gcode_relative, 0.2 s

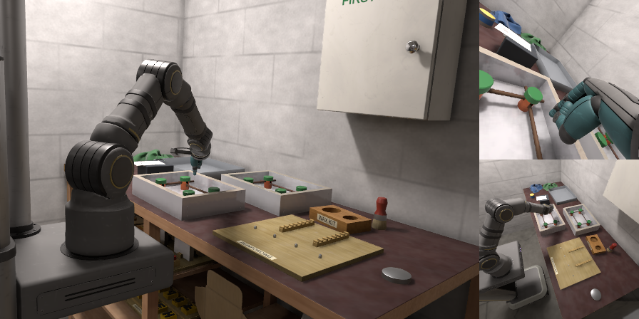R 532 386 910, 14 31 -94, 62 71 33, 0, tips 17 37 67, 15 40 105, 5 37 63. Camera -231 -779 1199, 63 76 -17, 78 -63 6

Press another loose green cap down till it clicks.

G91 G1 X-0.6 Y29.2 Z-7.4
